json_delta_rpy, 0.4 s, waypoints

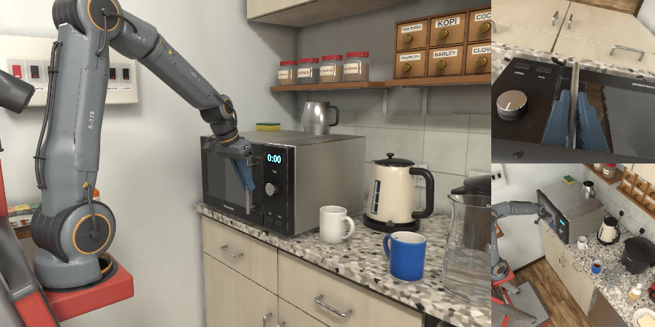R 599 126 154, 42 2 -91, -4 100 0, 12. Camera -105 -777 432, 60 78 -18, 79 -61 -2

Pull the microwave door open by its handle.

{"arm": {"position": {"x": -9.6, "y": 0.6, "z": -0.2}, "rotation": {"roll": -0.1, "pitch": -0.4, "yaw": -1.1}, "grip": 0.00}}
